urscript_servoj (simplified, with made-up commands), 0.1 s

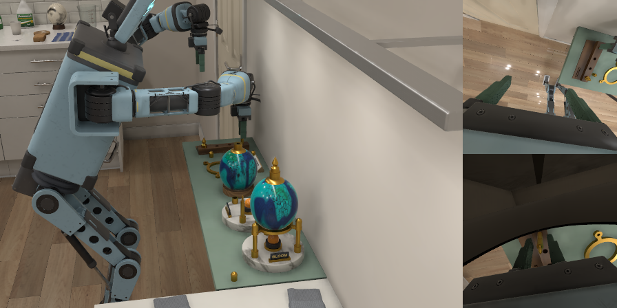R joints 113 -6 -93 55 88 -86 62, 561 69 866, -1 -1 -100, -1 -100 1, 29. L joints 141 63 -90 112 -72 105 -128, 435 320 1078, 0 0 -100, 0 -100 0, 110. Torso joints 396. Base. Camera 176 -1940 1694, 15 90 -41, 99 -17 -1
right: servoj([1.9770, -0.1092, -1.6298, 0.9674, 1.5412, -1.4959, 1.0897])
right: rq_move(188)
left: servoj([2.4553, 1.0933, -1.5654, 1.9579, -1.2550, 1.8324, -2.2337])
left: rq_move(0)
set_torso([0.396])
set_base([0.000, 0.000, 0.0000])

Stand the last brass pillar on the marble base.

right: servoj([1.9704, -0.1111, -1.6314, 0.9618, 1.5368, -1.4912, 1.0870])
